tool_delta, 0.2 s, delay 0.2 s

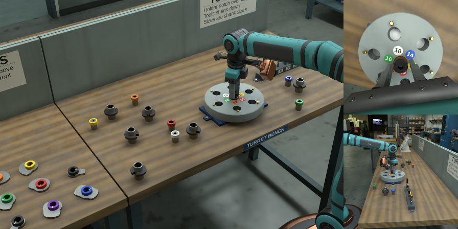R 213 1024 1558, 0 100 1, 44 -1 90, 46. Base. Camera 1102, -2 59 81, 100 3 0

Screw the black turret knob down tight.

R501499499501500403500 B500500500
